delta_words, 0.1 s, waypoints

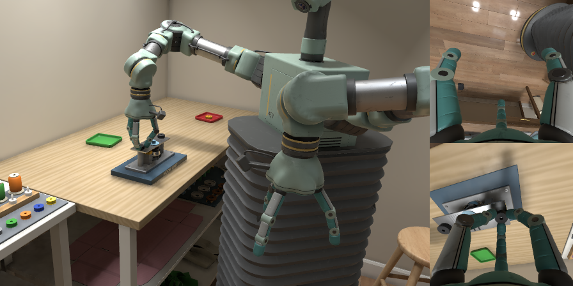R -206 447 1146, 0 100 0, -93 0 -38, 21, tips 0 -18 147, 15 9 147, -16 9 147. L 153 379 595, 0 100 0, -29 0 96, 142, tips 0 82 147, 71 -41 147, -71 -41 147. Base. Camera 555, 2 35 94, 100 -6 0

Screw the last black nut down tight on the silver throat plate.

R left 1 ccw 3 close 17t500511492i487491490m516492489 L right 0 tipaway 0 B500500500
